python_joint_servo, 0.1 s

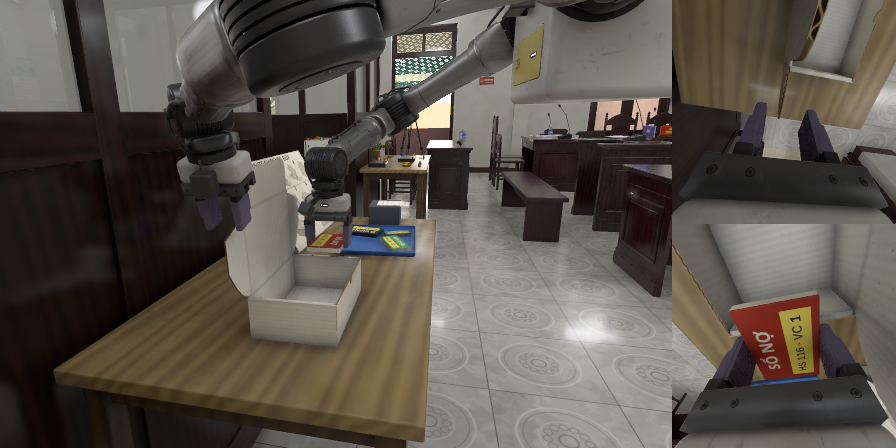R joints 61 30 -96 97 62 -75 -17, 456 -114 898, 0 -1 -100, 100 -1 0, 74. L joints 70 43 -86 94 85 -70 -40, 540 186 1020, 0 -26 -97, -100 0 0, 40. Torso joints 482. Base. Camera 225 758 1172, 23 -94 -26, -97 -23 -3
right.servo_j([1.066, 0.532, -1.668, 1.698, 1.078, -1.303, -0.300])
right.gripper.move(0.074)
left.servo_j([1.230, 0.746, -1.508, 1.646, 1.478, -1.216, -0.701])
left.gripper.move(0.040)
torso.move(0.482)
base.move(0.000, 0.000, 0.000)

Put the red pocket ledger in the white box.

right.servo_j([1.062, 0.378, -1.663, 1.605, 1.075, -1.333, -0.260])
right.gripper.move(0.069)
left.servo_j([1.231, 0.747, -1.508, 1.648, 1.479, -1.217, -0.700])
torso.move(0.481)
